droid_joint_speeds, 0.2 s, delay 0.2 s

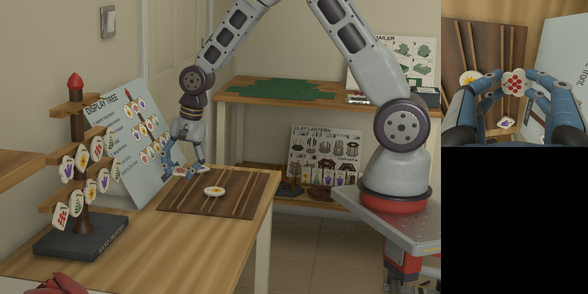R joints 37 31 114 2 26 -12, 733 -323 79, 15 -9 -98, 88 -44 17, 36, tips 19 -26 146, 18 26 146, -18 25 146, -18 -26 146. Torso joints 385. Base. Camera 1152 1109 614, -33 -89 -30, -94 34 2

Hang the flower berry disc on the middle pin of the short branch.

[-0.28, -0.32, 0.42, 0.35, -0.84, -0.06, 0.83, 0.000, 0.000, 0.000, 0.000, 0.000, 0.000, 0.000, 0.000, 0.000, 0.000, 0.000, 0.000, 0.000, 0.000, 0.000, 0.00]
